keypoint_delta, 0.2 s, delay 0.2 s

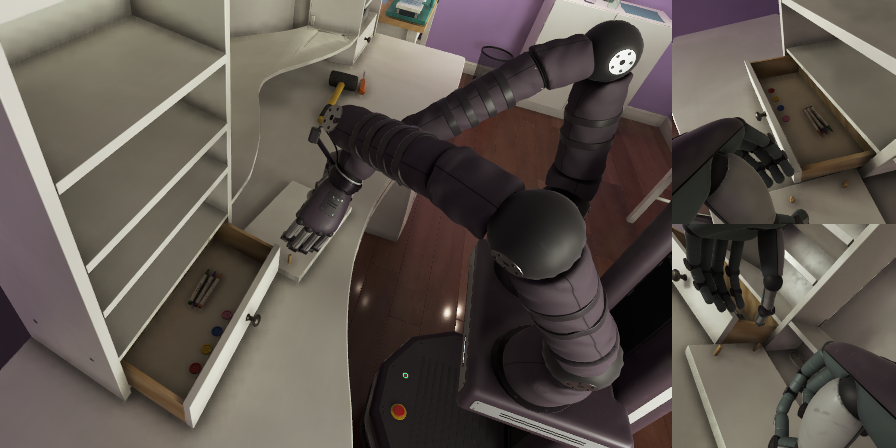R 94 663 764, -20 98 3, -97 -20 -12, 0, tips 16 33 122, 18 44 122, 7 36 68, -9 36 60, -23 34 53. L 15 629 639, -31 87 39, 34 -28 90, 38, tips 15 -15 139, 21 -68 141, 4 -68 141, -12 -70 136, -27 -72 121. Camera 765, 11 69 72, 99 -16 0

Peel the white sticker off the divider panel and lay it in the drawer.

R500500500500500500500500500t502503499i500499500m500500504r500499503l500499502 L503507441486493504480492496t500500500m500499500r500500500l500500500
